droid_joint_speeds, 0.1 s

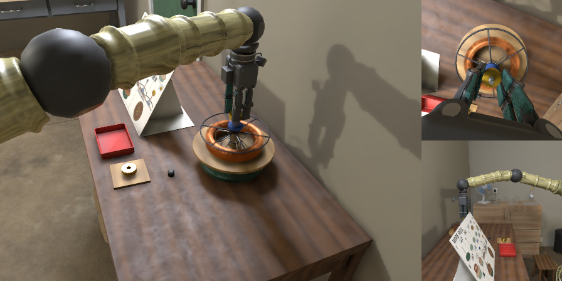R joints 110 21 46 44 -50 -80 -146, 1016 -310 183, 0 0 -100, -37 -93 0, 34. Torso joints 583. Camera 360 -819 697, 59 54 -60, 70 -72 4

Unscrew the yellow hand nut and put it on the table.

[0.00, -0.01, 0.00, -0.04, 0.01, -0.03, -0.05, 0.76, -0.001]
